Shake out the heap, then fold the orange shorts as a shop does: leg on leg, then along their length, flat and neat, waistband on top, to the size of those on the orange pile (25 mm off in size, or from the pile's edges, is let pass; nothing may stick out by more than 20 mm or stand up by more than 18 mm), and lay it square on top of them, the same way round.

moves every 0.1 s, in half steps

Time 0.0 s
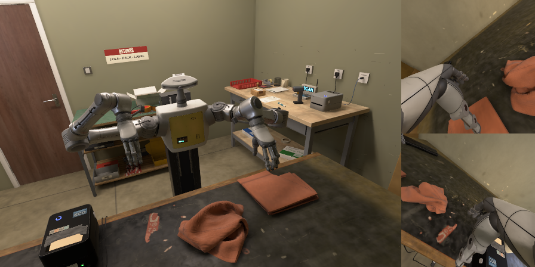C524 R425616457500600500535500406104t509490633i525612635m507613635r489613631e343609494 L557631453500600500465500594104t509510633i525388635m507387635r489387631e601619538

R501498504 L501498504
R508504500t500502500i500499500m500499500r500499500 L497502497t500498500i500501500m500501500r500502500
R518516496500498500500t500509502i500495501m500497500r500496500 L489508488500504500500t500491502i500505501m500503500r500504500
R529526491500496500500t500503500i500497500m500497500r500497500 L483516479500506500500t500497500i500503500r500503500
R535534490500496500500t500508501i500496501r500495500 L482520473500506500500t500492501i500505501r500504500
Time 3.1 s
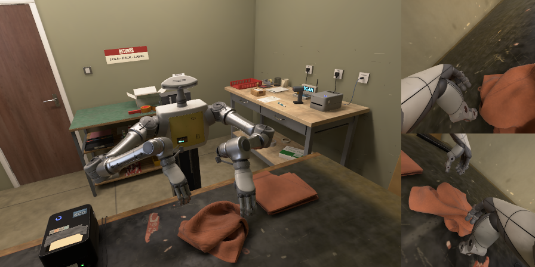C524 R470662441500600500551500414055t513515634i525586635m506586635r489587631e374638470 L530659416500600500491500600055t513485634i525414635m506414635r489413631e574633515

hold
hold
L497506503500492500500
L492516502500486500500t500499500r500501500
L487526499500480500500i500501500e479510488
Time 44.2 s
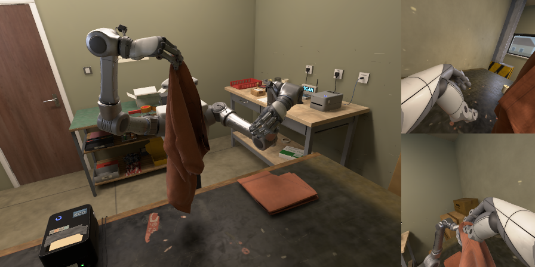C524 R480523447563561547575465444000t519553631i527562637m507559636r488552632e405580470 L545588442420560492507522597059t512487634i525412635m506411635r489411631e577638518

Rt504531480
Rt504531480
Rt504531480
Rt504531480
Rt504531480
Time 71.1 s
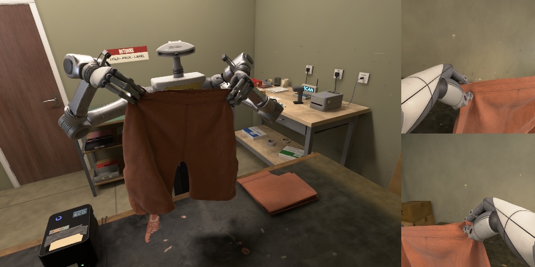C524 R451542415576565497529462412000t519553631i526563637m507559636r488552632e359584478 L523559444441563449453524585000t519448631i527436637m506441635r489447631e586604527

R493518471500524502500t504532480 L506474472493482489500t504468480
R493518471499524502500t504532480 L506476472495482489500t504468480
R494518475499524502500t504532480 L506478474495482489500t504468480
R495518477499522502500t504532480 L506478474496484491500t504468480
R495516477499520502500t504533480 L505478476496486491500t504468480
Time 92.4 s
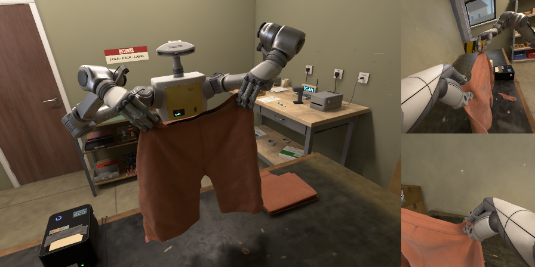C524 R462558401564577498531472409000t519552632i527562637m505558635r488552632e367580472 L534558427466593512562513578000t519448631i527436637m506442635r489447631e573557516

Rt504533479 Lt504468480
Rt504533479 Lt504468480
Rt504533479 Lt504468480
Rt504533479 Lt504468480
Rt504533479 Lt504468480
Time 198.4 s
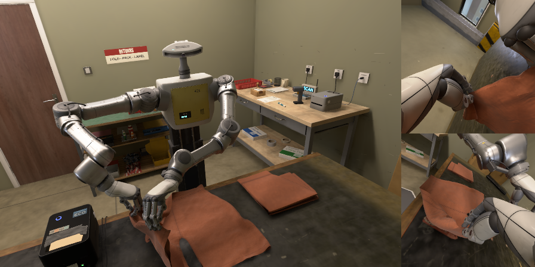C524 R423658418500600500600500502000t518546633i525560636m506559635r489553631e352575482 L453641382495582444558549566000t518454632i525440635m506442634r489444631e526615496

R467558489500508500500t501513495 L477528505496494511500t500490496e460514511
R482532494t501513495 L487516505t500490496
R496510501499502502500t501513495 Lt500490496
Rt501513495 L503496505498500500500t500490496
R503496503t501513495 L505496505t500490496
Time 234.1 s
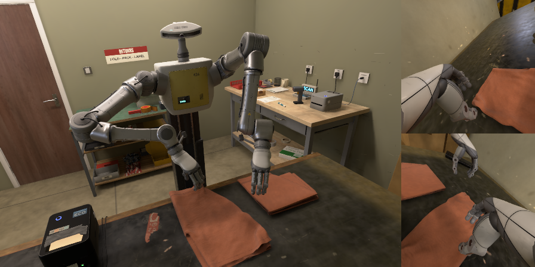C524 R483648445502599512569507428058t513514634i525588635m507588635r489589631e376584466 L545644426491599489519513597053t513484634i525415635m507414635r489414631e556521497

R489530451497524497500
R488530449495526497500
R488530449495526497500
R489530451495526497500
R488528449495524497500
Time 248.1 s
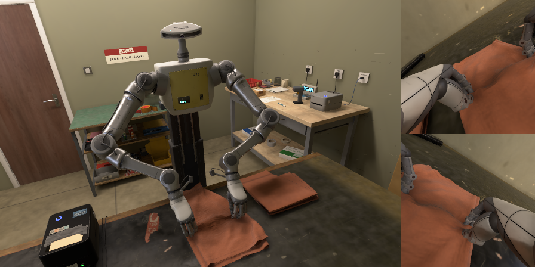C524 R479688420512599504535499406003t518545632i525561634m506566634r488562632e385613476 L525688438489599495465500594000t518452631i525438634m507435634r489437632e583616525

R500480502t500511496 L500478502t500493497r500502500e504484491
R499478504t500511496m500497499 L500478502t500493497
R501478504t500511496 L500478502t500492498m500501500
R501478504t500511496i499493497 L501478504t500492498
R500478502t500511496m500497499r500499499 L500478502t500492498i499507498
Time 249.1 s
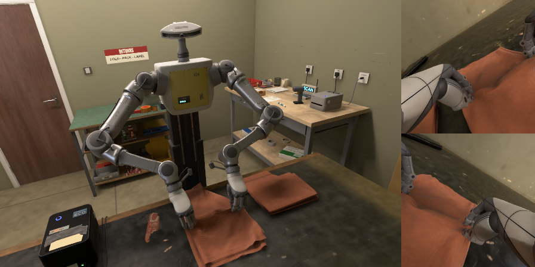C524 R478679420512599504535499406001t518546633i525562635m506565634r488560631e382608474 L525678438489599495465500594000t518452632i525438635m506438634r489441632e587611523

Rt500511496 L500494502t500491496
Rt501512496i499492497m500497500r500499500 Lt500490496i499509497
Rt501512496i499491497 Lt500490496
Rt501512495m500496499r500498500 Lt500490497
Rt501513495 Lt500490497
Rt501513495 L503498503t500490496r500501500
Rt501513495 Lt500490496i498510497m500502500
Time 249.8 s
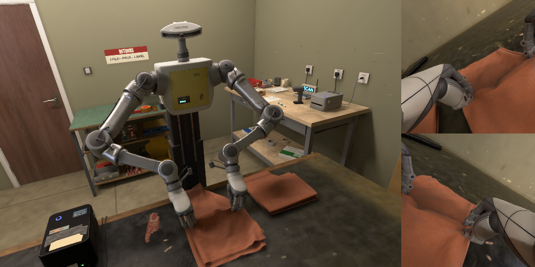C524 R478678420512599504535499406001t518545633i525561635m507563635r488559631e382608474 L525678438489599495465500594000t518451632i525438635m506438634r489441632e587611523

Rt501513495 Lt500490496
Rt501513495 L502498501t500490496m500503499r500501499
Rt501513495 Lt501489496i499511496r500502500
Rt501513495 Lt501488495
Rt501513495 Lt501488495
Rt501513495 Lt501489495
R500492502t501513495 L501494504t501489495
R500486502t501513495 L501488504t501489495
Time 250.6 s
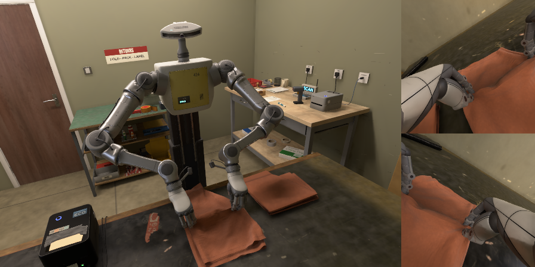C524 R478677420512599504535499406001t518545633i525561635m507563635r488559631e382607474 L525677438489599495465500594000t518452632i526439636m506439634r489443632e587610523

R500478502t501513495 L500480502t501489496
R501472504t501513495 L502474501t501489496e506482490
R500468502t501513495 L503470503t501489496
R500470502t501513495e499478486 L501468504t501489495
R500472502t501513495 L499472504t501489495
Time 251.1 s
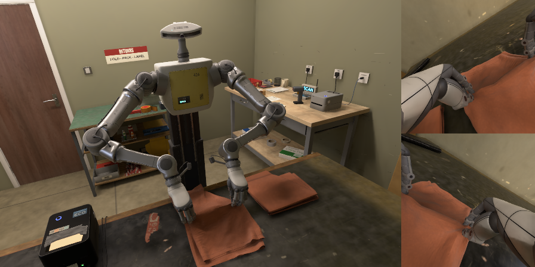C524 R478671420512599504535499406000t518545633i525561635m507563634r488559631e381604472 L525671438489599495465500594000t518452632i526439636m506439634r489443632e589607522

R499474502t501513495 L500476502t501489495
R501480504t501513495i499490497 L502482501t501489496
Rt501513495 Lt501489496
R500496502t501513495m500497499r500499500 Lt501489496
Rt501513495m500497499 Lt501489495
Rt501513495 Lt501489495
Rt501514495r500499500 Lt501489495
Rt501514495m500497499 Lt501489496
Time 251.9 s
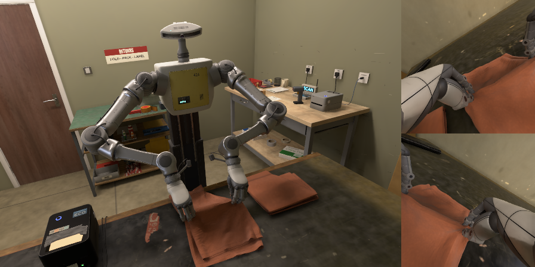C524 R478668420512599504535499406000t518545633i526561636m507562634r488558632e380602471 L525668437489599495465500594000t518452632i526439636m506439634r489444632e590606522

R500502502t501514495 L501504504t501489496
R500508502t501514495m500496499r500498500 L501512504t501489495
R501516504t501514495i498490496 L501520504t501489495
R501518504t501514494 L500522502t501489495
R501520504t501514494i497489496 L499526504t501489496
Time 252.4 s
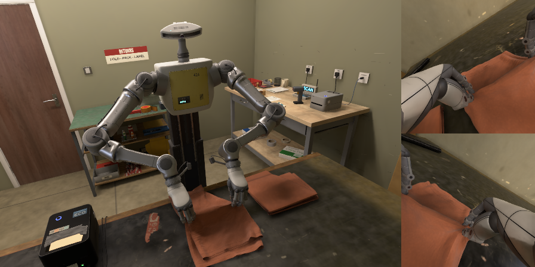C524 R478672420512599504535499406000t518546633i526561636m507562635r488557632e381603472 L525673437489599495465500594000t518452632i526439636m506439634r489444632e589608522

R501522504t501514494 L499526504t501489496
R501522504t501514494i498489496 L499526504t501489496e492508500
R501520504t501514494 L502524501t501489495
R501516504t501515494 L502520501t501489495
R501514504t501515495 L501518504t501489495
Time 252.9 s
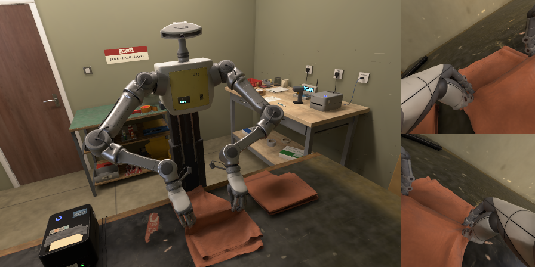C524 R478677420512599504535499406000t518545633i526560636m507562635r488556632e382607473 L525679438489599496465500594000t518452632i526439636m506439634r489444632e587611523

Rt501515495 Lt500494498i498507498m500501500r499498500
Rt501514494 Lt499503501i499501499m501499501r499495500
Rt501515494m499496498 Lt498510502i499498500m501497501r500493500
R500498502t501515494r500499500 Lt498511502i499497500r500494500
Rt501515494 Li500497500
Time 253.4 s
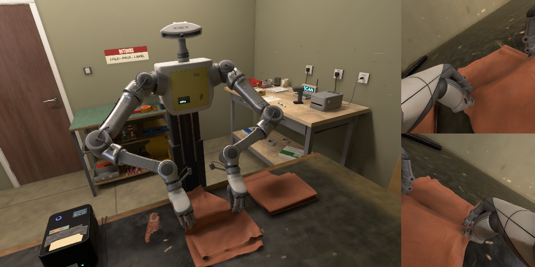C524 R478678420512599504535499406000t518546633i526561636m506562635r488556632e382608474 L525680438489599495465500594009t517461634i525437636m507436635r489436632e587611524

R500498502t501515494 Lt500503500i500499500
Rt501515494 Lt499504500i500496500m500497500r500496500
Rt501515494 Lt499504500i500495500m500495500r500495500
Rt501515494
Rt501515494
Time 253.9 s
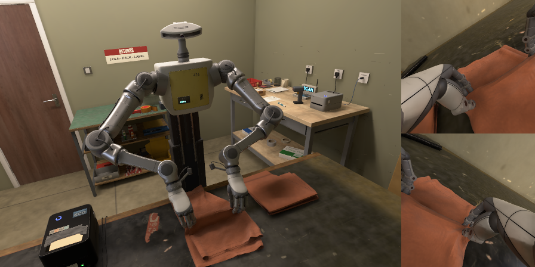C524 R478678420512599504535499406000t518546633i526561636m506562635r488555632e382608474 L525680438489599495465500594019t516467635i525432635m507431635r488431632e587611524

Rt501515494 Lt500501500
Rt501515494 Lt500501500i500499500
Rt501515494 Lt499505500i500496500m500496500r500496500
Rt501515494 Li500495500m500495500r500495500
Rt501515494
Rt501515494
Rt501515494
Rt501515494
Rt501515494
Rt501515494
Rt501515494
Rt501515494
Rt501515494
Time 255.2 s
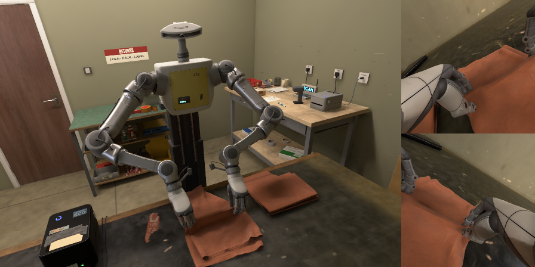C524 R478678420512599504535499406000t518546633i526561636m506562635r488555632e382608474 L525680438489599495465500594029t515472635i525426635m507426635r488426632e587611524

Rt501515494 L503492503500504500500t500501500i500499500m500499500r500499499
Rt501515494 L505486503500506500500i501500500m499500500r500500499
Rt501515494 L507480504500508500500t500503500i500498500m500498500r500498500
Rt501515494 L507478504500510500500t500501500i500499500m500499500r500499500
Rt501515494 L507476504500512498500t500503500i500497500m500497500r500497500
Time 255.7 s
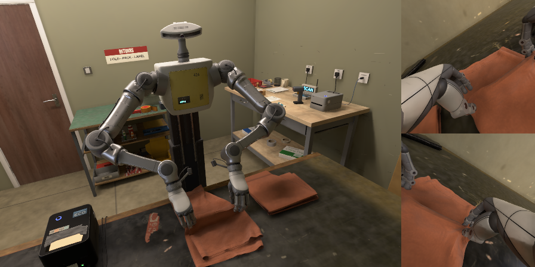C524 R478678420512599504535499406000t518546633i526561636m506562635r488555632e382608474 L526677438489599496471500596033t515474634i525425635m507425635r488424631e589609524

Rt501515494 L509474504500512498500t500501500i500499500m500499500r500499500
Rt501515494 L512474506502512500500t499504500i500496500m500496500r500496500
Rt501515494 L510476506502512500500t500501500i500499500m500499500r500499500
Rt501515494 L512482506500514500500t499503500i500497500m500497500r500496500
Rt501515494 L512486507500516500500t500501500i499500500m500499500r500499500e518476500
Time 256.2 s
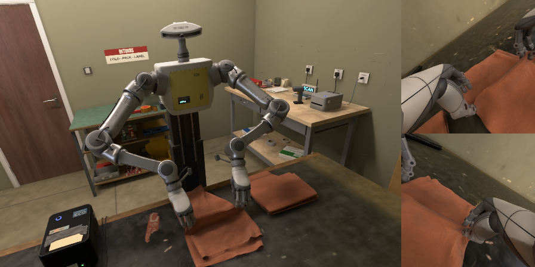C524 R478678420512599504535499406000t518546633i526561636m506562635r488555632e382608474 L528672439490599498481500598039t514477634i525422635m507422635r488421631e594604524

Rt501515494 L514492509498520499500t499504500i500497500m500496500r500496500e522476505
Rt501515494 L516496509495526497500t500501500i500499500m500499500r501500500
Rt501515494 L517498510494530499500t499503500i500496500m500497500r500497500
Rt501515494 L519498510494530499500t500500499i500499500m500501500r500500501
Rt501515494 L523498511494532499500t500503500i500497500m500497500r500497500
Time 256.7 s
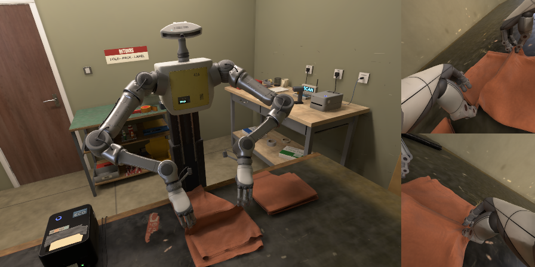C524 R478678420512599504535499406000t518546633i526561636m506562635r488555632e382608474 L532671441491599496504504600046t514480634i525418635m507418635r489418631e601598528

Rt501515494 L523498511492532500500t500501500i501500500m500499500r500499500
Rt501515494 L526498513492534500500t499503500i500497500m500497500r500497500
Rt501515494 L526498514492534500500t500501500i500499500m500499500r500499500
Rt501515494 L526498513494534499500t500503500i500497500m500497500r500497500
Rt501515494 L524500513493534497500t500501500i500499500m500499500r500499500
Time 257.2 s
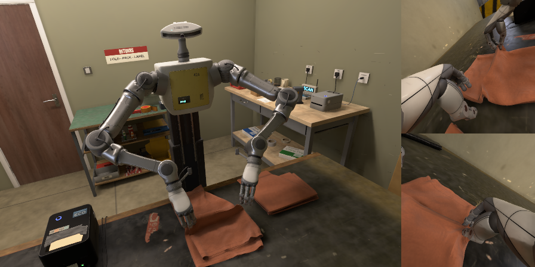C524 R478678420512599504535499406000t518546633i526561636m506562635r488555632e382608474 L539671443490599492536511593052t513483634i525415635m507415635r489414632e608592532

Rt501515494 L521498512491534498500t500503500i500498500m500498500r500498500
Rt501515494 L519498510492534500500t500501500i500499500r500499500
Rt501515494 L517498510494534499500t500503500i500498500m500498500r500498500
Rt501515494 L514498509494534499500t500501500i500499500m500499500r500499500
Rt501515494 L510498508494534499500t500502500i500498500m500498500r500498500
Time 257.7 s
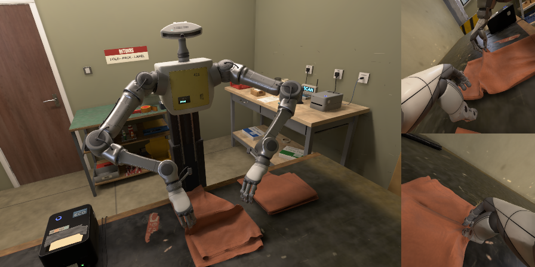C524 R478678420512599504535499406000t518546633i526561636m506562635r488555632e382608474 L543671445488599489562516576056t513485634i525413635m507413635r489412632e611583531

Rt501515494 L506498507492532500500
Rt501515494 L503500505491528504500
Rt501515494 L503504505488522509500t500501500i500499500r500499500
Rt501515494 L503506505486520511500m500499500
Rt501515494 L503508505489518513500
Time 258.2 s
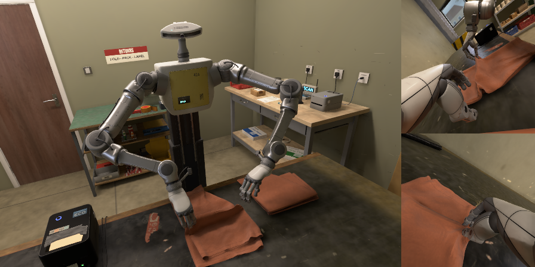C524 R478678420512599504535499406000t518546633i526561636m506562635r488555632e382608474 L544672446479596482577527558059t512487634i525411635m507411635r489411631e611581530

Rt501515494 L501508506489518513500
Rt501515494 L501510504488518511500t500501500i500499500
Rt501515494 L501512504488516511500
Rt501515494 L499510504490516511500e487530497
Rt501515494 L499510504490514509500e487530497
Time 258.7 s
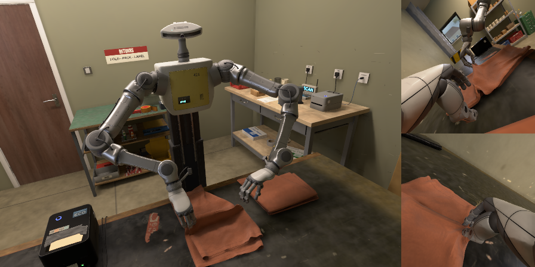C524 R478678420512599504535499406000t518546633i526561636m506562635r488555632e382608474 L544674446468592477580539544061t512487634i525411635m507411635r489411631e609586531

Rt501515494 L501512506490514509500
Rt501515494 L501510504492514508500
Rt501515494 L501510504492512508500r500499500
Rt501515494 L500508502493510506500
Rt501515494 L501508504493510506500
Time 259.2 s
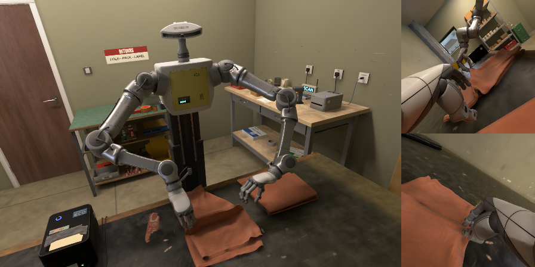C524 R478678420512599504535499406000t518546633i526561636m506562635r488555632e382608474 L544677446458587474582548531061t512488634i525411635m507411635r489410631e606592530

Rt501515494
Rt501515494 L501500504499502502500
Rt501515494
Rt501515494
Rt501515494
Rt501515494
Rt501515494 L498498500
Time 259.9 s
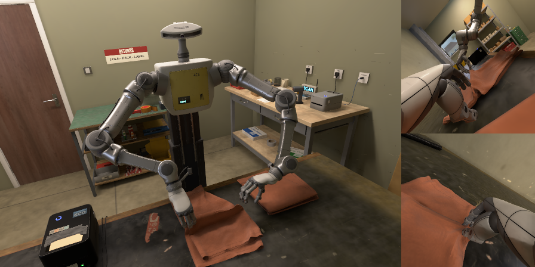C524 R478678420512599504535499406000t518546633i526561636m506562635r488555632e382608474 L544677446457586474582550529061t512488634i525411635m507411635r489410631e605593529

Rt501515494
Rt501515494
Rt501515494
Rt501515494
Rt501515494
Rt501513495i498490496r500501500
Rt500506498i498494498m500498500r500503500
Rt499496500i499500499m500501500r500507500
Rt499492501i499502500r500507500
Rt499492501i500503500m501502501
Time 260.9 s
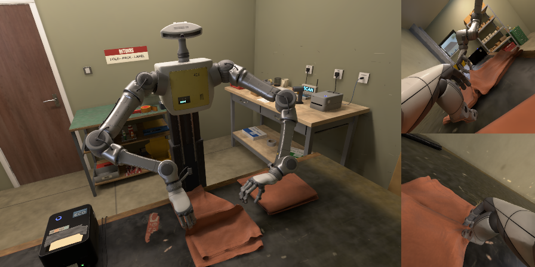C524 R478678420512599504535499406004t517542634i525561635m506562635r488562632e382608474 L544677446457586474582550529061t512488634i525411635m507411635r489410631e605593529

Rm501501501
Rt499497500i500503500m500502500r500503500
Rt499496500i500505500m500505500r500505500
Ri500504500
Rm500503500
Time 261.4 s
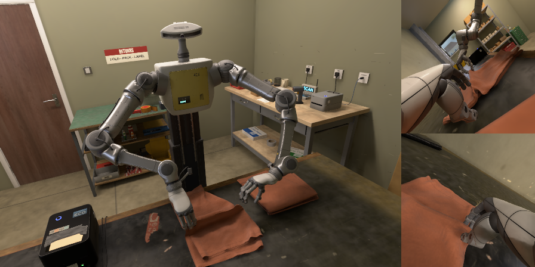C524 R478678420512599504535499406017t516534634i525567636m507568636r488568632e382608474 L544677446457586474582550529061t512488634i525411635m507411635r489410631e605593529

hold
hold
Rt500498500i500502500m500502500r500502500
Rt499495500i500505500m500504500r500505500
Rm500504500
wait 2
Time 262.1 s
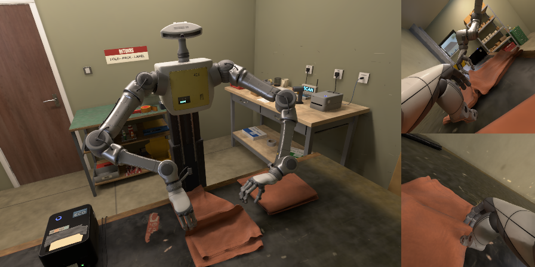C524 R478678420512599504535499406028t515528635i525573636m507573635r488573632e382608474 L544677446457586474582550529061t512488634i525411635m507411635r489410631e605593529

hold
R500494502
R500486502
R500476502
R502472501
R506472499m500501500r500501500
